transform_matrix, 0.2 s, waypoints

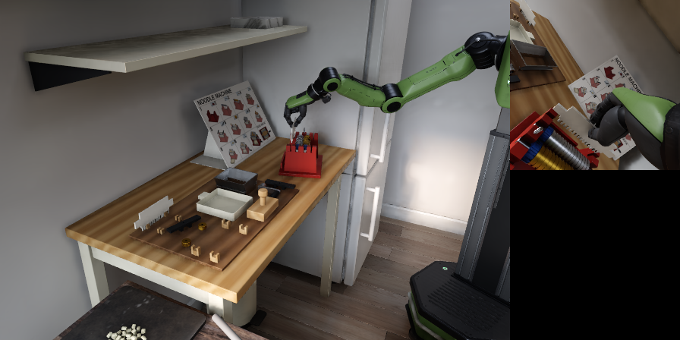R 580 -573 999, -11 -25 -96, 70 -70 10, 0, tips 14 39 124, 23 52 125, 6 52 125, -10 43 56. Base. Camera 1563 525 1467, -54 -74 -41, -81 59 0
matrix: 0.702 0.704 -0.110 0.580 0.665 -0.703 -0.253 -0.573 -0.255 0.105 -0.961 0.999; gripper: 0.000; thumb: 0.014 0.039 0.124; index: 0.023 0.052 0.125; middle: 0.006 0.052 0.125; ring: -0.010 0.043 0.056
base: 0.000 0.000 0.000

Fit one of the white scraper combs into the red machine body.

matrix: 0.698 0.709 -0.102 0.580 0.670 -0.696 -0.259 -0.573 -0.254 0.112 -0.961 0.987; thumb: 0.017 0.065 0.112; index: 0.021 0.042 0.121; middle: 0.005 0.037 0.117; ring: -0.010 0.042 0.056
